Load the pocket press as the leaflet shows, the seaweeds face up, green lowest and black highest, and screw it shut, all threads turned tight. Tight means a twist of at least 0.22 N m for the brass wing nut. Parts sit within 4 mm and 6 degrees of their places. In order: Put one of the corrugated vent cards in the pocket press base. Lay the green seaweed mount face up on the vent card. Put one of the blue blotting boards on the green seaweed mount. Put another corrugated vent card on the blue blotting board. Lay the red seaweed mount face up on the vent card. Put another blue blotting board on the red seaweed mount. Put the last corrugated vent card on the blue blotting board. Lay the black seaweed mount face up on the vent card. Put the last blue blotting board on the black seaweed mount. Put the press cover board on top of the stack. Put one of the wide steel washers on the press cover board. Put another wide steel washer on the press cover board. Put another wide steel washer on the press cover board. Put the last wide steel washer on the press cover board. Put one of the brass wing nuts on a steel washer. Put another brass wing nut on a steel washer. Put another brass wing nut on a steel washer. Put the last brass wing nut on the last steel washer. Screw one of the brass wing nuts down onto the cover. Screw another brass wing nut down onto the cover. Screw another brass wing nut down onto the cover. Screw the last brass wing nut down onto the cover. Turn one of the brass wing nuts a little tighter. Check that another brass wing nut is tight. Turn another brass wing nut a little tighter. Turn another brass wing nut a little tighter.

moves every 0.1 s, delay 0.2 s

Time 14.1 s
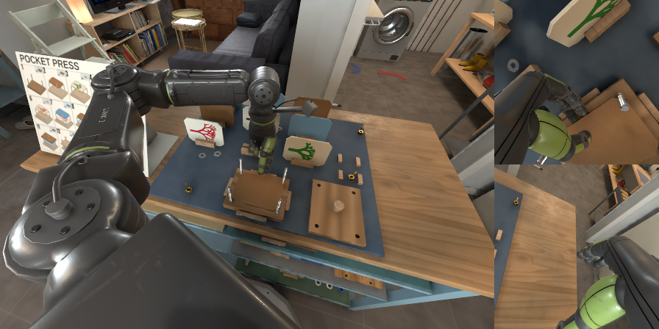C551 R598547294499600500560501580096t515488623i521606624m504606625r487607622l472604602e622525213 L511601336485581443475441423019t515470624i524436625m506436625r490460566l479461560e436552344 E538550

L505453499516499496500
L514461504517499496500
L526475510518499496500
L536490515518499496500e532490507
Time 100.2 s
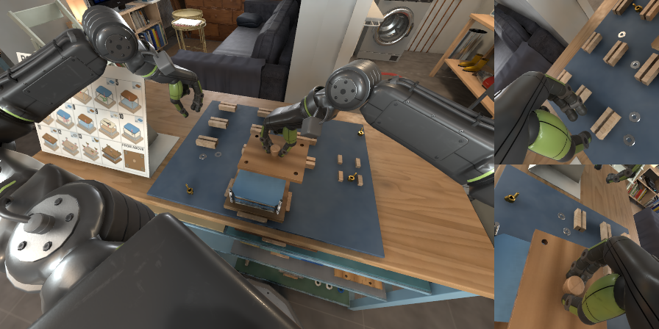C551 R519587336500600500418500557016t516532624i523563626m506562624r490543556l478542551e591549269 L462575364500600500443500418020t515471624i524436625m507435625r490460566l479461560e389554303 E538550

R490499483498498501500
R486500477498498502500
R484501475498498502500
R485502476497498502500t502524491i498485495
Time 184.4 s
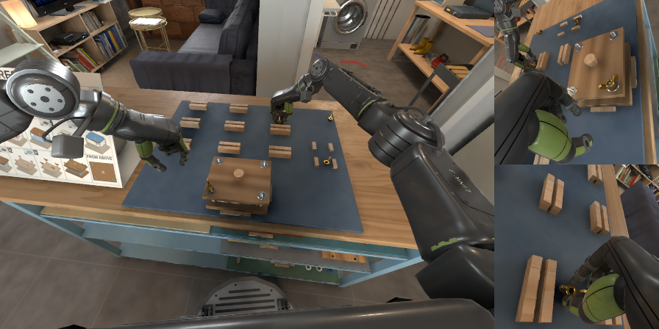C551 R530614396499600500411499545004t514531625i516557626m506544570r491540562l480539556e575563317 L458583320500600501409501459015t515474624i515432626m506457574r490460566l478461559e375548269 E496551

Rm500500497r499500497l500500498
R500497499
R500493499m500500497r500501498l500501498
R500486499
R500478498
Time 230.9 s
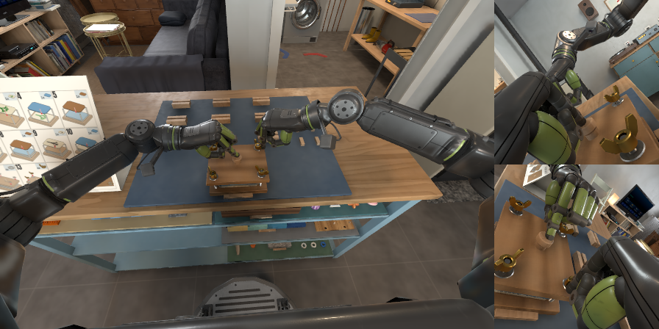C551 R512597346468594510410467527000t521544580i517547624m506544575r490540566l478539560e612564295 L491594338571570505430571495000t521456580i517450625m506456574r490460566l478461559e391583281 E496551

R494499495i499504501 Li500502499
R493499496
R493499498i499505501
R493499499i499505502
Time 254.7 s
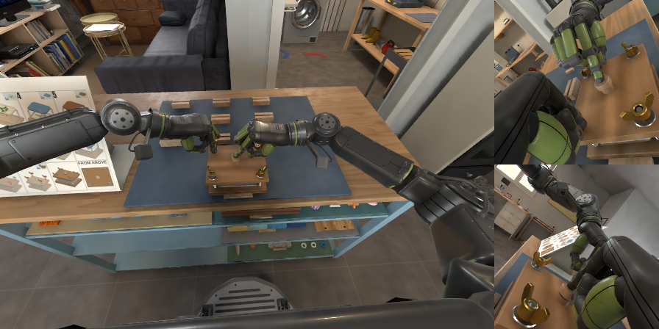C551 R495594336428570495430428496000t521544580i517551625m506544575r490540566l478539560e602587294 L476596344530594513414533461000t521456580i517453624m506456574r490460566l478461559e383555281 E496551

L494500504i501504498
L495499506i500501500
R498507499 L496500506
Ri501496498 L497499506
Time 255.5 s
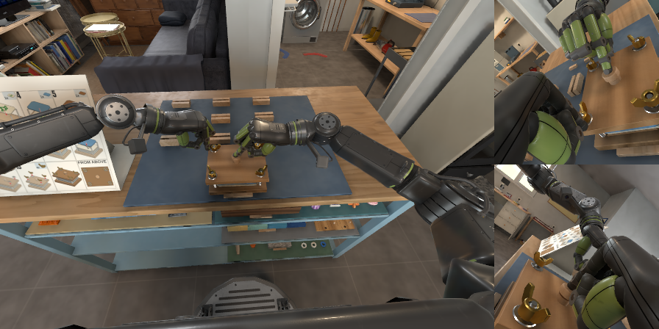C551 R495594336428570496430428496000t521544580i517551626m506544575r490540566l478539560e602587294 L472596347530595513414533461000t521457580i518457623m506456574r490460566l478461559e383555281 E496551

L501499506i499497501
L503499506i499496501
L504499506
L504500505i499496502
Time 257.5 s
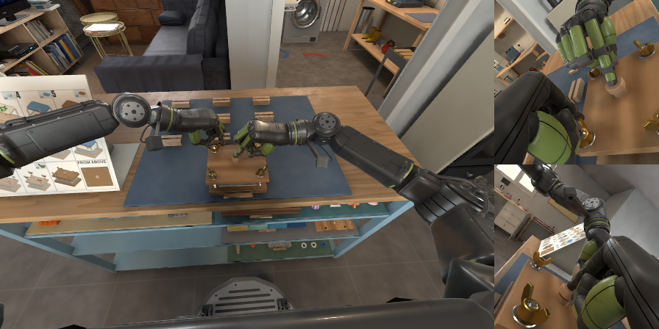C551 R495594336428570495431428496000t521544580i517551625m506544575r490540566l478539560e602587294 L480596349530594513414533461000t521456580i516442627m506456574r490460566l478461559e387554286 E496551

R499508499 L498500493i501510497e496496496
L496499494i501507498
L497499494i500502500
L497499495i500501500
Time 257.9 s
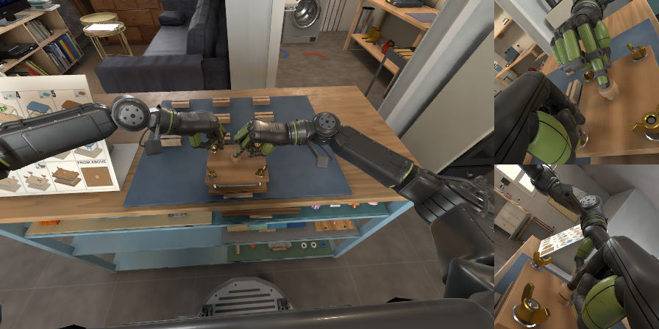C551 R495594336428570495431428496000t521544580i517551625m506544575r490540566l478539560e602587294 L479596346530595513414533461000t521456580i517448625m506456574r490460566l478461559e386553285 E496551

L495500496
L495500497
L495500498
L494499499
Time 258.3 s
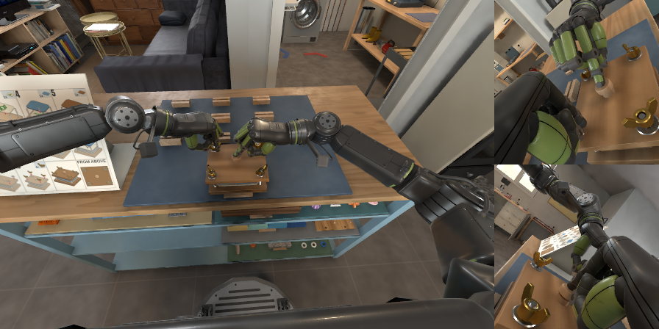C551 R495593336428570495430428496000t521544580i517551625m506544575r490540566l478539560e602587294 L478595344530594513414533461000t521456580i517452625m506456574r490460566l478461559e384553283 E496551

Ri500496498 L494499500
L495499501
L495500502
L495500503
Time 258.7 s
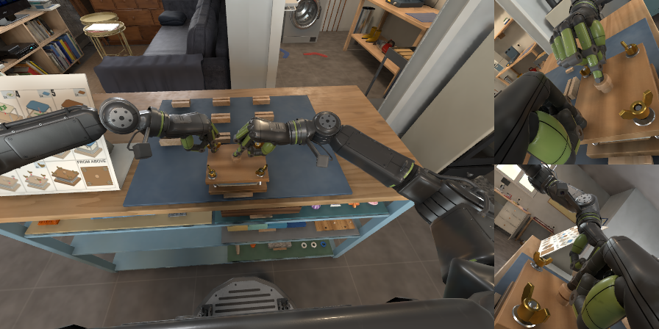C551 R495593336428570495430428496000t521544580i517551625m506544575r490540566l478539560e602587294 L476595344530594513414533461000t521456580i517452625m506456574r490460566l478461559e383553281 E496551

L495500503i500501500
L495499505i500501500
L496499505i500500501
L497499506
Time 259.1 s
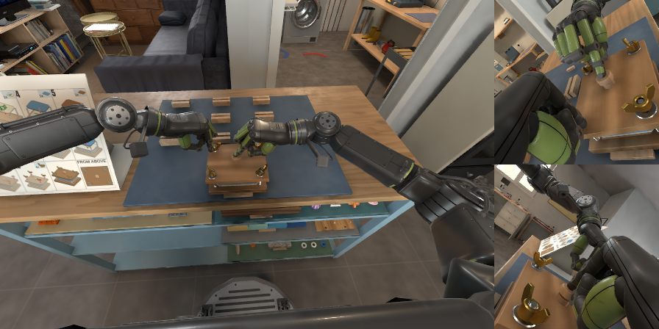C551 R495593336428570496430428496000t521544580i517551625m506544575r490540566l478539560e602587295 L473596345530594513414533461000t521456580i517452624m506456574r490460566l478461559e382554281 E496551

Ri501495498 L497499507
L500500500500500500500
hold
hold
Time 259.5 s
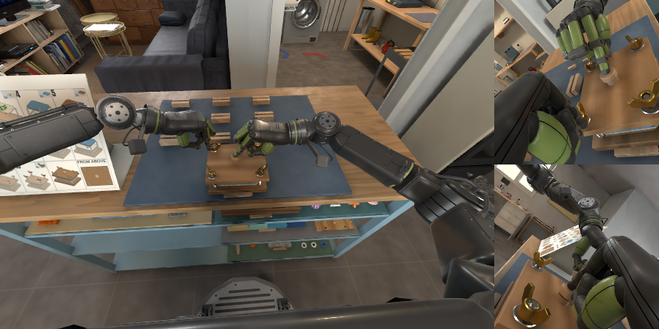C551 R495593336428570496430428496000t521544580i517551625m506544575r490540566l478539560e602587295 L472596347530595513414533461000t521456580i518454624m506456574r490460566l478461559e383555282 E496551

hold
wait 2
L502499497
L504498495501500500500
L505493495
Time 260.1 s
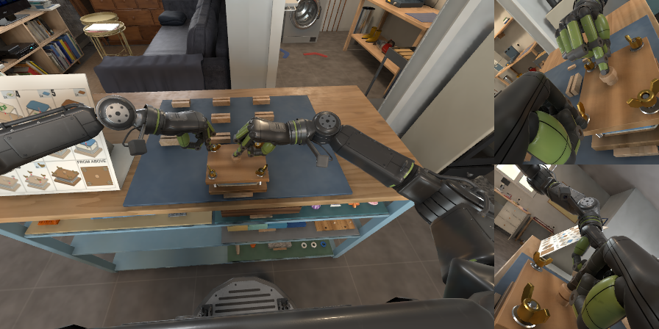C551 R495593336428570496430428496000t521544580i517551625m506544575r490540566l478539560e602587294 L473596346530595512414533461000t521456580i518453624m506456574r490460566l478461559e383555281 E496551

L505488496
L503484495
L501483491
L499488477
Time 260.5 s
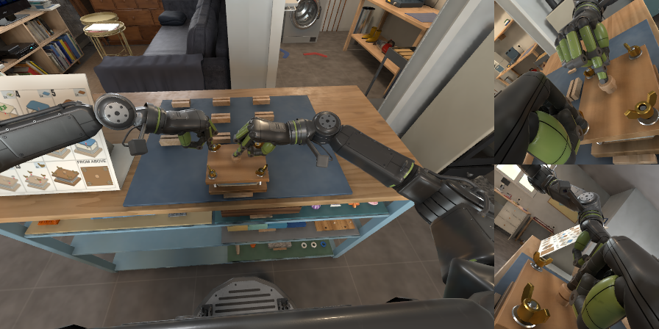C551 R495593336428570496430428496000t521544580i517551625m506544575r490540566l478539560e602587294 L475593344530594513414533461000t521456580i518453624m506456574r490460566l478461559e382553281 E496551

L498494464
L498497459e485492476
L498497461
L499498469
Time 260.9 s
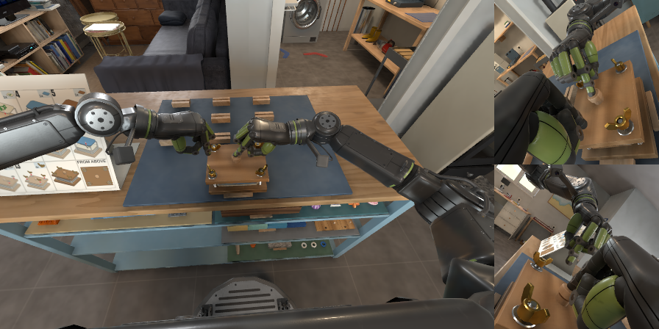C551 R495593336428570495431428496000t521544580i517551625m506544575r490540566l478539560e602587294 L475588333530594514414533461000t521456580i518453624m506456574r490460566l478461559e379550276 E496551

L499499479
L500499490
hold
hold
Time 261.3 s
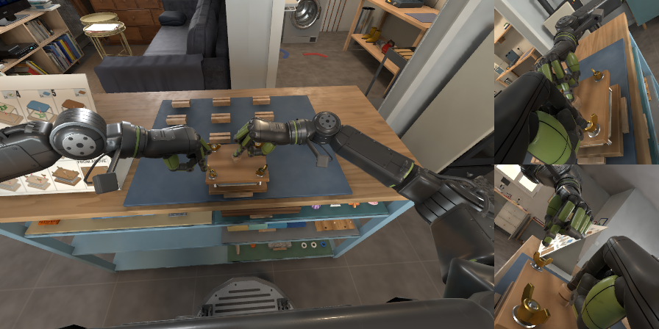C551 R495593336428570496430428496000t521544580i517551625m506544575r490540566l478539560e602587295 L474588322530594514414533461000t521456580i518453624m506456574r490460566l478461559e375549268 E496551

L500500500
hold
Ri500496498 L499500502500500501500
L498499505
L497504505
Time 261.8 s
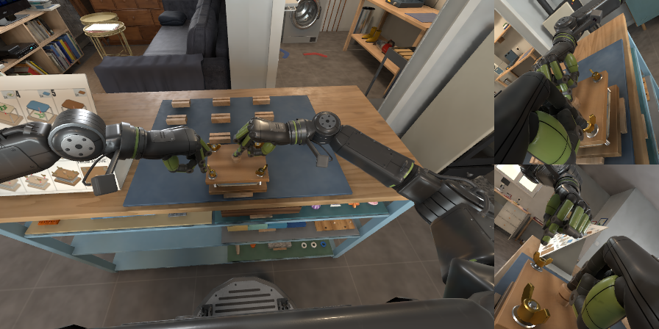C551 R495593336428570496430428496000t521544580i517551625m506544575r490540566l478539560e602587295 L474588321530594513414533461000t521456580i518453624m506456574r490460566l478461559e374549268 E496551

L498512503
L499516502
L499515503
L499510506
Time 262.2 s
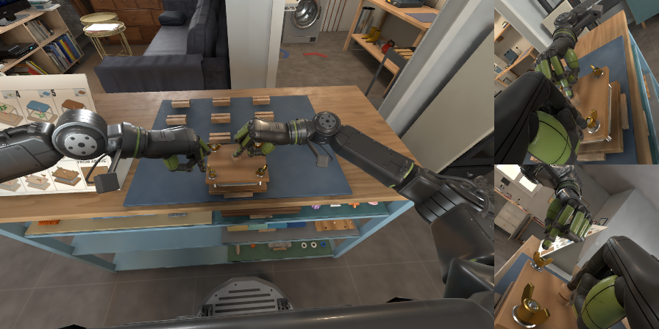C551 R495593336428570496430428496000t521544580i517551625m506544575r490540566l478539560e602587295 L473591323529595513414532461000t521456580i518453624m506456574r490460566l478461559e375550268 E496551

L501504509
L504499511
L505499513
L508499511
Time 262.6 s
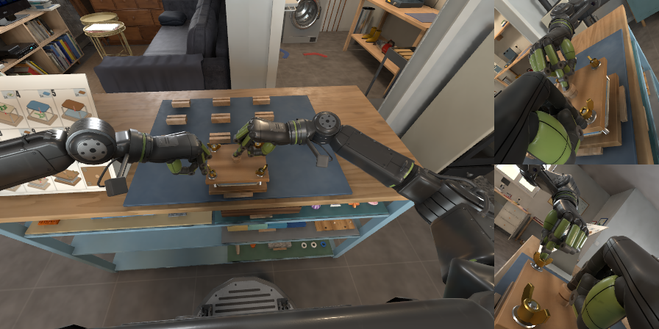C551 R495593336428570496430428496000t521544580i517551625m506544575r490540566l478539560e602587295 L473595325529595513414532461000t521456580i518453624m506456574r490460566l478461559e375552270 E496551

L512499507500500500500i499498501e508496514
L514499502e508494512
L514499497i499496501
L512500491i499494502
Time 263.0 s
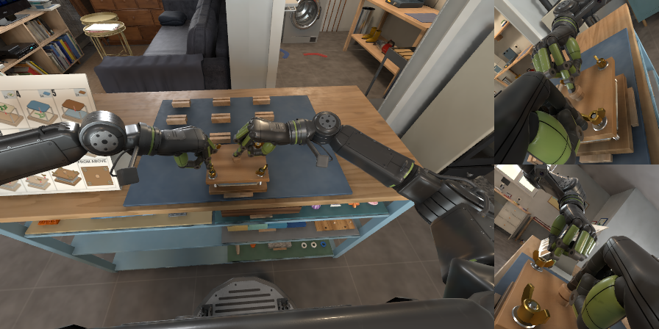C551 R495593336428570496430428496000t521544580i517550625m506544575r490540566l478539560e602587295 L476595329529595513413532461000t521456580i518456623m506456574r490460566l478461559e378551275 E496551

L509500488i499496502
L505500486
L502500485i500498501
L497500485
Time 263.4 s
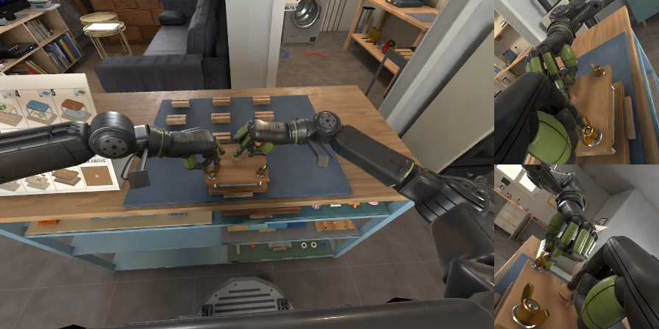C551 R495593336428570495430428496000t521544580i517551625m506544575r490540566l478539560e602586294 L481594327529595513414532461000t521456580i517452625m506456574r490460566l478461559e380550277 E496551

L491500486
L487500491i500501500
L486500497i500501500
L486500503i500503499
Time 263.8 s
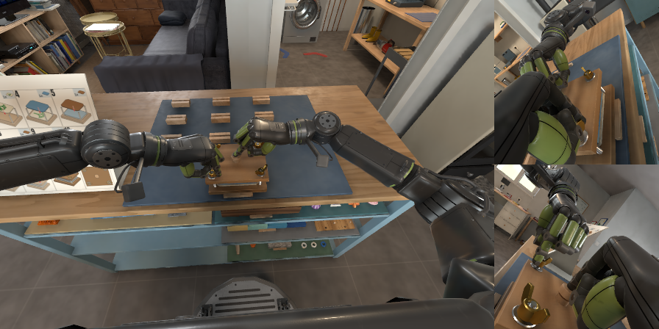C551 R495593336428570495431428496000t521544580i517551625m506544575r490540566l478539560e602587294 L480594322529595513414532461000t521456580i517447626m506456574r490460566l478461559e377550273 E496551

L487500509i500504499
L489499515i500505499
L491500521i500505498
L496500522i500504499
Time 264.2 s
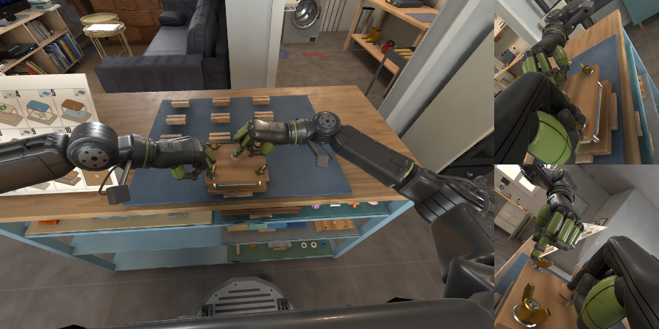C551 R495593336428570496430428496000t521544580i517551625m506544575r490540566l478539560e601587295 L475595322530595512413532462000t521456580i517448626m506456574r490460566l478461559e375551270 E496551

L504500517i500504498
R500509499 L510499512i500502500e507497514
L513500507e509495514
L514500502
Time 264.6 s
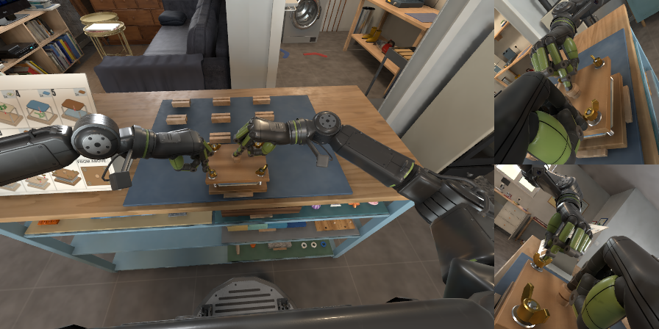C551 R495593336428570496430428496000t521544580i517551625m506544575r490540566l478539560e602587295 L474595328529595513413532462000t521456580i518457623m506456574r490460566l478461559e377551272 E496551

L513500496i499496502
R499508499 L512499491i499495502
L509499487i498494502
R500508499 L506499485i499495501
